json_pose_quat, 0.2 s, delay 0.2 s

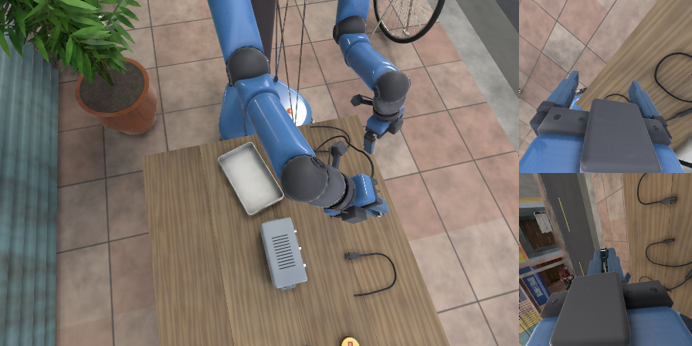R 796 -118 308, 38 70 -60, -11 -61 -78, 13. L 610 110 112, 23 22 -95, 32 -94 -14, 94. Camera 801 -405 852, -29 16 -94, 40 92 3
{"right": {"position": [0.796, -0.118, 0.308], "rotation": [0.420, -0.884, 0.136, -0.152], "gripper": 0.013}, "left": {"position": [0.610, 0.110, 0.112], "rotation": [0.091, -0.975, -0.151, -0.134], "gripper": 0.094}}

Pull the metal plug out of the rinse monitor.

{"right": {"position": [0.765, -0.116, 0.406], "rotation": [0.552, -0.817, -0.005, -0.169], "gripper": 0.000}}
